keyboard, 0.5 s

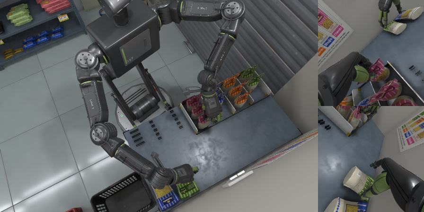R 67 1079 102, 7 99 -16, 91 0 42, 94, tips 15 -8 124, 24 100 126, 6 102 126, -10 41 66, -22 39 60. L 192 1047 380, 0 100 0, -33 0 94, 1, tips 19 -37 125, 21 -55 125, 4 -53 124, -13 -86 122, -28 -88 109. Base. Camera 1170, -4 92 39, 100 4 0

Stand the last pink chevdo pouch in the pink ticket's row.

R> a1 f20 s2 q1 x1 L> a1 f4 w4 e3 x1
